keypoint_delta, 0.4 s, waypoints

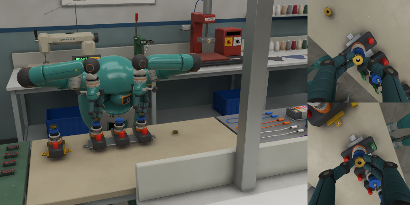R -267 549 1395, 1 100 0, 17 0 99, 18, tips 0 -18 144, 12 18 146, -12 17 146. L -67 549 1457, 0 100 -1, -40 -1 -92, 18, tips 0 18 145, 12 -17 146, -12 -17 146. Base. Camera 688, 0 33 95, 100 1 0

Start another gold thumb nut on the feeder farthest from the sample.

R499500501486500525513500473t500514494i500490497m500490496 L498500501492501530506500473t500485494i500512496m500511496 B500500500
